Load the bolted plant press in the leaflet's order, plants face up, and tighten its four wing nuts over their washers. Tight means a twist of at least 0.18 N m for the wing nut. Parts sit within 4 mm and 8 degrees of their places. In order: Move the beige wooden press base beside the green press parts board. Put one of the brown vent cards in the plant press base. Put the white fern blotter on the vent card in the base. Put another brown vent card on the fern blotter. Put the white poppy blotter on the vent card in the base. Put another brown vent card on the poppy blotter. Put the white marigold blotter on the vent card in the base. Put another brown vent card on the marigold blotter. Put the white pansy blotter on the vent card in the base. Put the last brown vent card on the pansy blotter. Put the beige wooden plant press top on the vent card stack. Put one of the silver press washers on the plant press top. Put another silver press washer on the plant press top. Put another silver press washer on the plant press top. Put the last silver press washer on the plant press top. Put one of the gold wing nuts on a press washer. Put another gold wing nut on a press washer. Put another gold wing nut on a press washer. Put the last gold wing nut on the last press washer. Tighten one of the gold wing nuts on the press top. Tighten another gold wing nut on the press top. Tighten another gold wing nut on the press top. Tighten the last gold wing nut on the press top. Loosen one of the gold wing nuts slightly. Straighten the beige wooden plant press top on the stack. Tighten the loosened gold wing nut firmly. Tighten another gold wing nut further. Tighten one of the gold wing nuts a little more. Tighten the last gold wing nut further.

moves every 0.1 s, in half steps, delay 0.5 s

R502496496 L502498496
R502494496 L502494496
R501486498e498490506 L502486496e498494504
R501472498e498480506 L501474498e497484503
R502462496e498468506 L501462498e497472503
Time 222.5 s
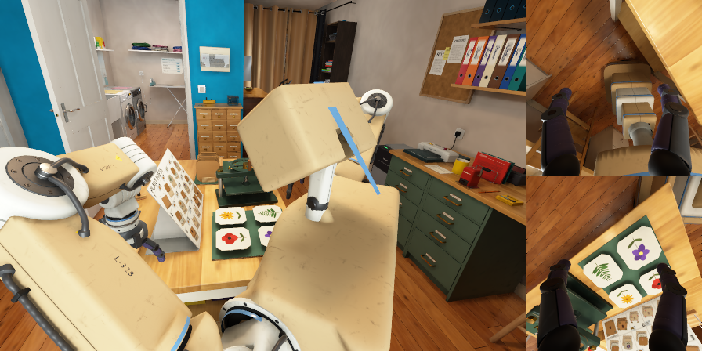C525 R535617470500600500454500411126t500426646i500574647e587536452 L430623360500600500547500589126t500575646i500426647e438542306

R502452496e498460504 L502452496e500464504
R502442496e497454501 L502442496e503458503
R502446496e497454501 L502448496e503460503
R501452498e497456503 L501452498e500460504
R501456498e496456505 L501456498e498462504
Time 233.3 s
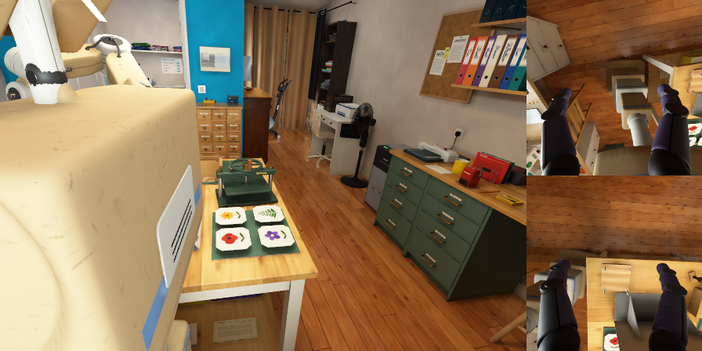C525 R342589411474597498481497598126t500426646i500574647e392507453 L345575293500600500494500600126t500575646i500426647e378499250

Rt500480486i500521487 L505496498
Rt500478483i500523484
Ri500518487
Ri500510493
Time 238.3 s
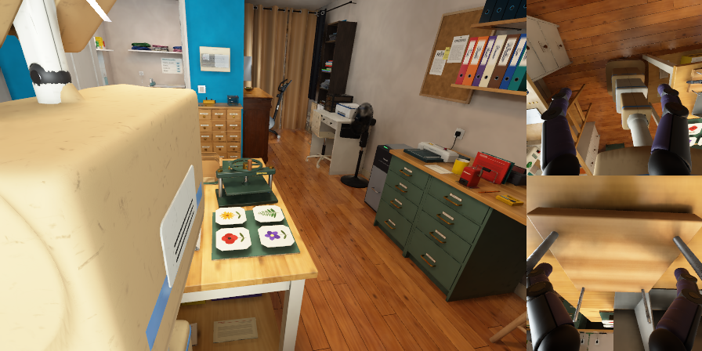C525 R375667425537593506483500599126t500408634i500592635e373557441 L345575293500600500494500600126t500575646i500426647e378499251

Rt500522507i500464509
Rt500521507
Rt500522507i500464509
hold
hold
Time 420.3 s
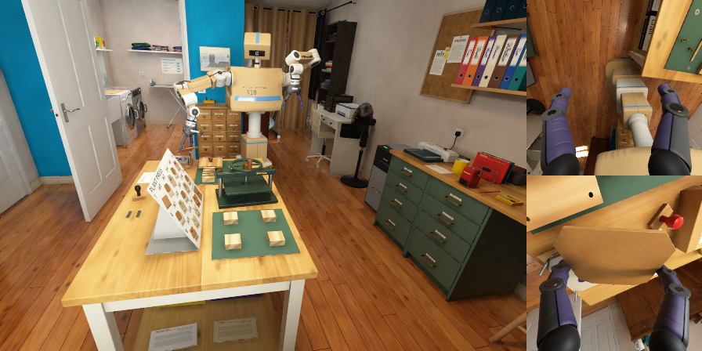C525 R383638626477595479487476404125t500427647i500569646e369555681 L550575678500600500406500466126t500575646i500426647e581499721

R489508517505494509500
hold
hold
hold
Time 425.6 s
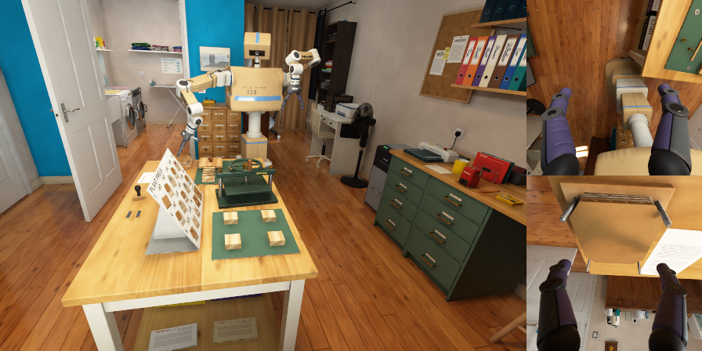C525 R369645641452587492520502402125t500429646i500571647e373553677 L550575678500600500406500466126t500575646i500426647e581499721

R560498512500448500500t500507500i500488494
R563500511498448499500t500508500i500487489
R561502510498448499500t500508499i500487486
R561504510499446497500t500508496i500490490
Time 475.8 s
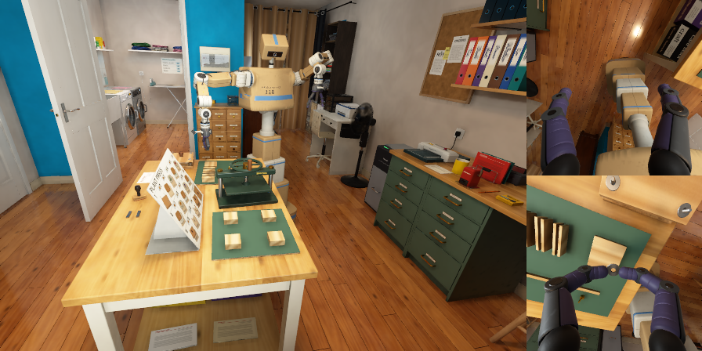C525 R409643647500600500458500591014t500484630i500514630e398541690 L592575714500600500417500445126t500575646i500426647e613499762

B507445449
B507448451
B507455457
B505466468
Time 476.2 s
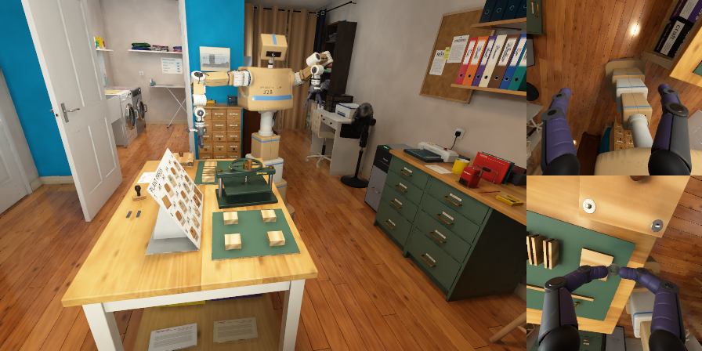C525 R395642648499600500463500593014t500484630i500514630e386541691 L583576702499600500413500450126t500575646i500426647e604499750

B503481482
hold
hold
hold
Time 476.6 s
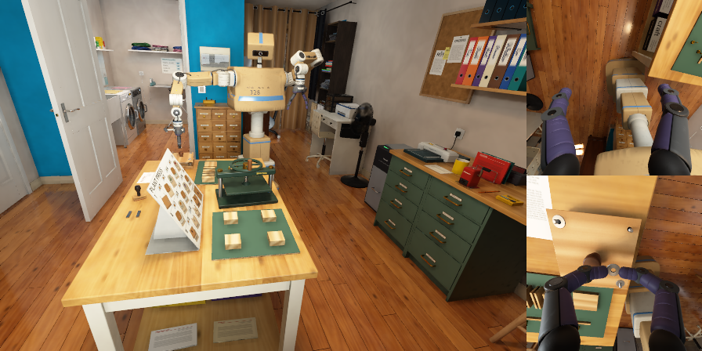C525 R361643652500600500476500597014t500484630i500514630e359541697 L553575680501600500407501463126t500575646i500426647e584499725

hold
hold
hold
hold
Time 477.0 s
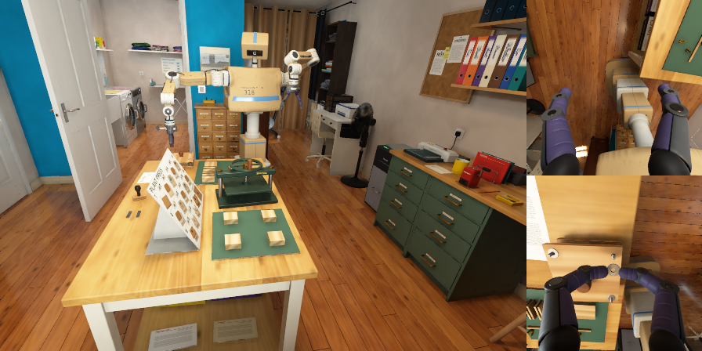C525 R354643654500600500479500598014t500484630i500514630e353541699 L548575676500600500406500466126t500575646i500426647e580499720

Rt500504498i500496499
hold
hold
R499510502
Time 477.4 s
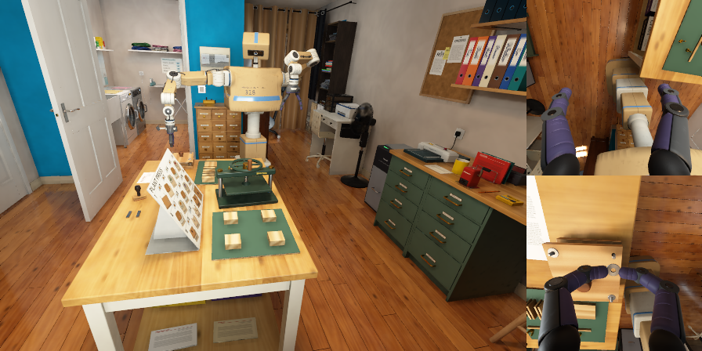C525 R354643653500600500480500598014t500484630i500514630e353541698 L547575675500600500406500466126t500575646i500426647e579499719

R498522504
R498530504
R497532501
R499526502
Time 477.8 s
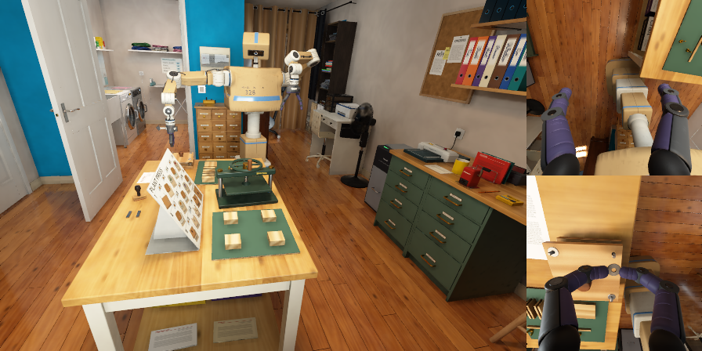C525 R354643653500600500479500598013t500484630i500514631e353541698 L548575676500600500406500466126t500575646i500426647e579499720

R499514502i500494497
hold
R501498503
hold
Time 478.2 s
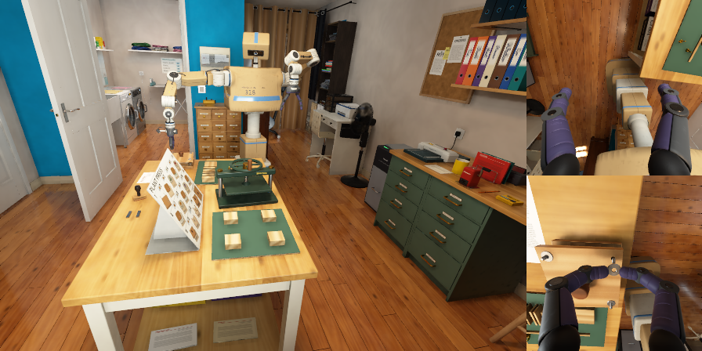C525 R354648653500600500479500598013t500484630i500514631e354542696 L548575676500600500406500466126t500575646i500426647e579499720

hold
hold
R503498503
hold
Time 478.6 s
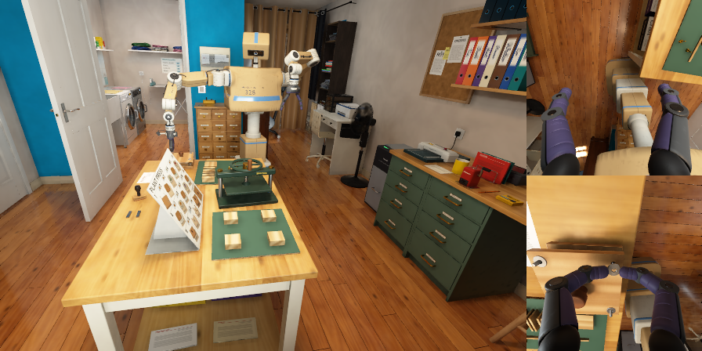C525 R353651653500600500479500598013t500484630i500514631e355543694 L548575676500600500406500466126t500575646i500426647e579499720

R505500504
R503502503
R503508503
R501512503t500502499i500495498
R503512503t500501500i500498500
R503510503t500499500i500501500
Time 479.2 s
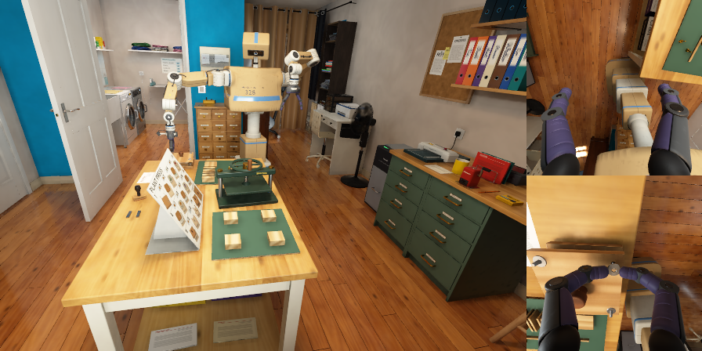C525 R354652653500600500479500598013t500484630i500514631e355544694 L548575676500600500406500466126t500575646i500426647e579499720

Rt500497500i500504500
Rt500495500i500506500
R501490503
R499480502
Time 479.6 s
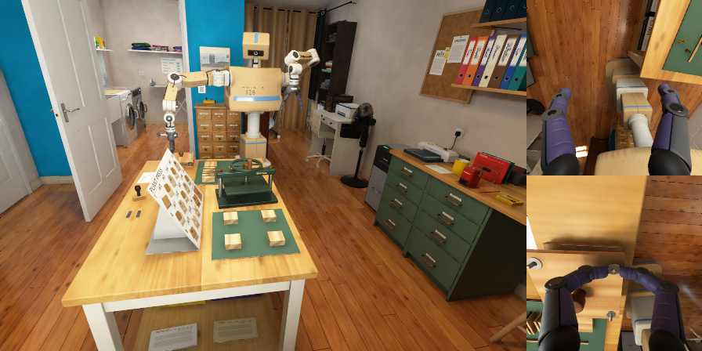C525 R354654653500600500479500598013t500484630i500514631e356545692 L548575676500600500406500466126t500575646i500426647e579499720

R499464502
R501450503
R503448503
R501456503
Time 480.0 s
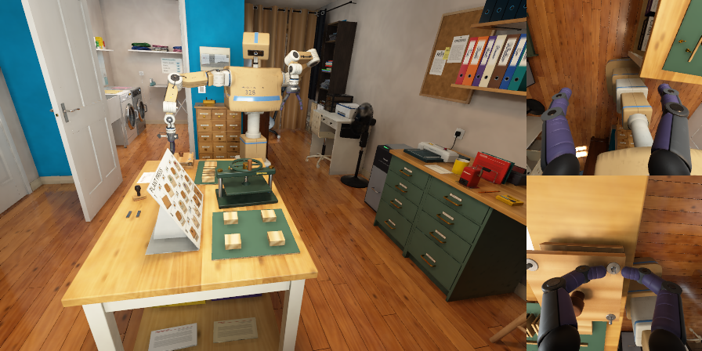C525 R354655653500600500479500598021t500480630i500518631e356545692 L548575676500600500406500466126t500575646i500426647e579499720

R501474503
R501488503
hold
hold
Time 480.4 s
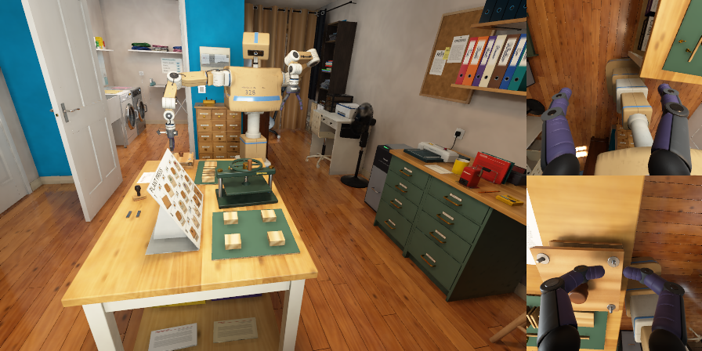C525 R354647653499600500479500598024t500479630i500520631e354542697 L548575676500600500406500466126t500575646i500426647e579499720

hold
hold
hold
hold
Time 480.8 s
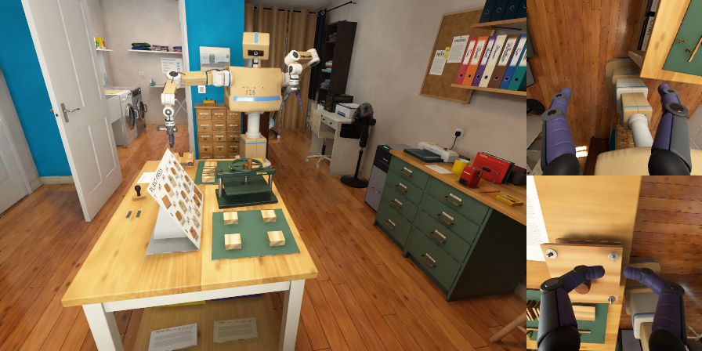C525 R354644653500600500479500598024t500479630i500520631e353541698 L548575676500600500406500466126t500575646i500426647e579499720

hold
hold
hold
hold
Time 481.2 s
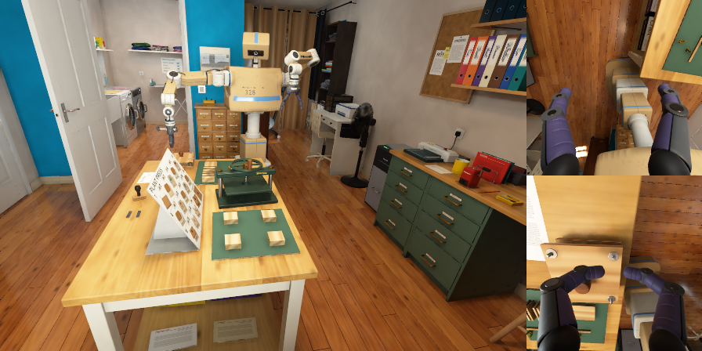C525 R354644653500600500479500598024t500479630i500520631e353541698 L548575676500600500406500466126t500575646i500426647e579499720

Rt500498503i500502502
Rt500487511i500513510
Rt500470517i500533517
Rt500460513i500541513
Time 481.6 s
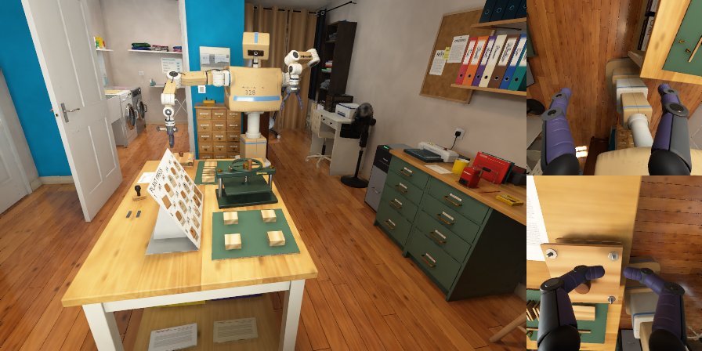C525 R354644653500600500479500598024t500479630i500520631e353541698 L548575676500600500406500466126t500575646i500426647e579499720

Rt500464505i500535505
Rt500477499i500523499
Rt500489498i500512498
hold
hold
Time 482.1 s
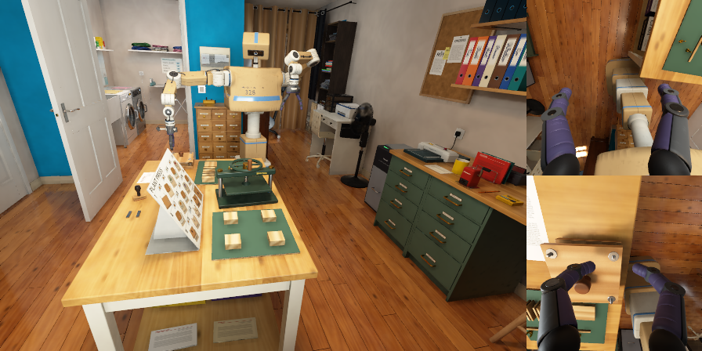C525 R354644653500600500479500598070t500456646i500543646e353541698 L548575676500600500406500466126t500575646i500426647e579499720

R522492500500504500500t500512500i500489500
R545488497499510497500t500512500
R568484491499518497500t500510499i500490499
R584482489499522497500t500507499i500490499
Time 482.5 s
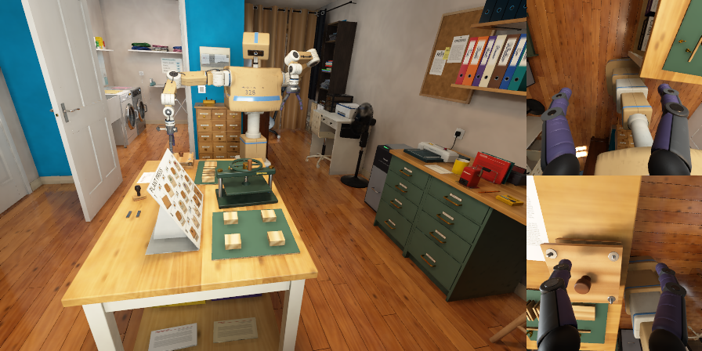C525 R354644653500600500479500598126t500426646i500573647e353541698 L548575676500600500406500466126t500575646i500426647e579499720

R591484490500526500500t500506500i500489500
R593486490499528497500t500506500i500488500
R591490488499532497500t500506500i500488500
R591492490499532497500t500507500i500489500
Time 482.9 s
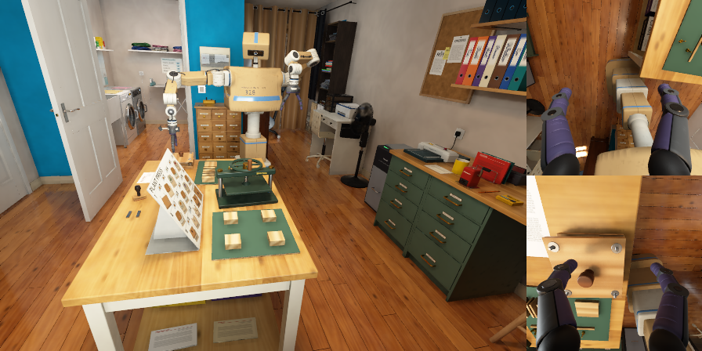C525 R360643653500600500484500599109t500437647i500563647e353541697 L548575676500600500406500466126t500575646i500426647e579499720

R591494490499534497500t500507500i500488500
R591496490499534497500t500508500i500488500e534502449
R591498490500536496500t500508500i500488500
R589500489499536497500t500508500i500495500
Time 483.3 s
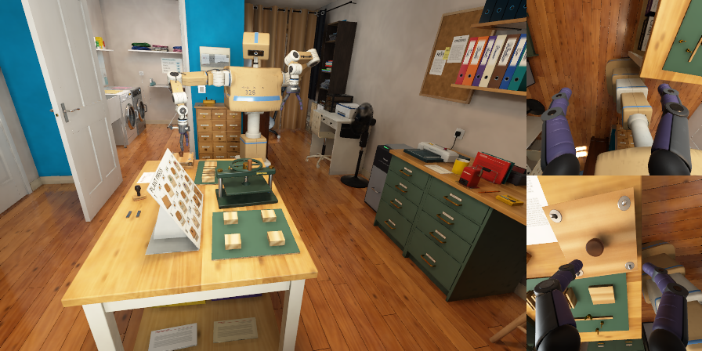C525 R378640650501600499503501600088t500445646i500550647e356542693 L548575676500600500406500466126t500575646i500426647e579499720

R588502491499536497500t500508500i500495500
R591502490499536497500t500511500i500496500
R588504491497536497500t500501500i500498500
R586506490497536497500t500504499i500491498
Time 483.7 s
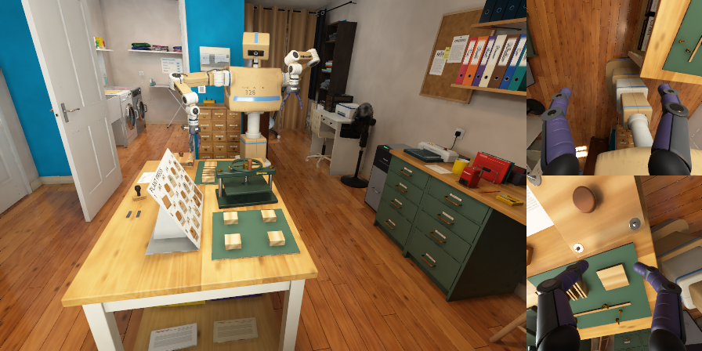C525 R396640647502600498526502596065t500454646i500536647e361543684 L548575676500600500406500466126t500575646i500426647e579499720

R586506490499536497500t500505500i500499500
R588508491499536497500t500505500
R591510490497534497500t500500501i500502500
R589512489497534497500t500502500i500501500e577516465
